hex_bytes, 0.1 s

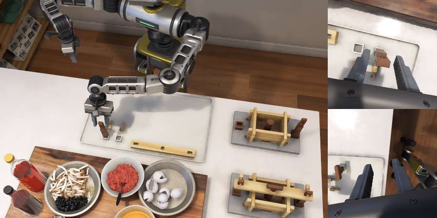R -462 1209 1008, 0 100 0, -10 0 100, 34. L -328 1293 696, -7 94 -33, -98 0 19, 42. Base. Camera 1432, -4 86 51, 100 4 0

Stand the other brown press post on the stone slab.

800800800800800800B13800800800800800800FB2800800800
